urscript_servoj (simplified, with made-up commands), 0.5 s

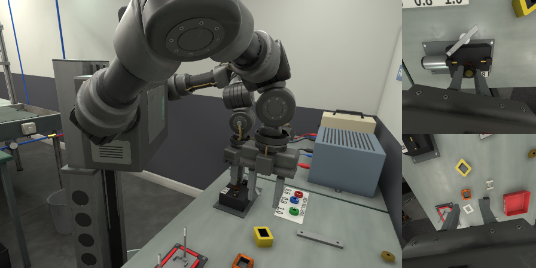R joints 134 41 -128 120 -68 24 99, 456 -308 183, 0 1 -100, 90 -43 0, 44. L joints 107 -9 -103 99 -72 15 157, 422 -55 87, 0 1 -100, -66 -75 0, 26. Torso joints 647. Base. Camera 341 -759 466, -6 95 -30, 100 8 4
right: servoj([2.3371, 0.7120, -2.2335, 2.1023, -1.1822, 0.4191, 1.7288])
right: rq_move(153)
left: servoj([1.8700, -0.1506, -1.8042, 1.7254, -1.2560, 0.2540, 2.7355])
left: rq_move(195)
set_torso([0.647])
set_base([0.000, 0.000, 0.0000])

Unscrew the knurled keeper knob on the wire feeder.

left: servoj([1.8817, -0.1475, -1.8091, 1.7307, -1.2405, 0.2579, 2.6160])
left: rq_move(160)
set_base([0.000, 0.000, 0.0003])
